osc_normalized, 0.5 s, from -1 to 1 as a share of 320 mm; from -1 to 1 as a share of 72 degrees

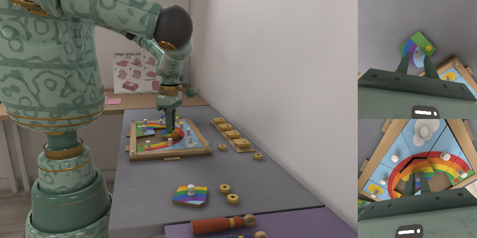R 372 -30 56, 0 0 -100, -52 -85 0, 14. L 409 264 47, 0 -1 -100, 53 -85 1, 36. Base. Camera 266 -912 357, 15 95 -29, 99 -16 -1

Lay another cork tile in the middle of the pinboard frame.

[0.006, -0.002, -0.037, 0.000, 0.000, 0.000, 1.00, -0.001, 0.000, -0.051, 0.000, 0.000, 0.000, 0.35, 0.000, 0.000, 0.000]
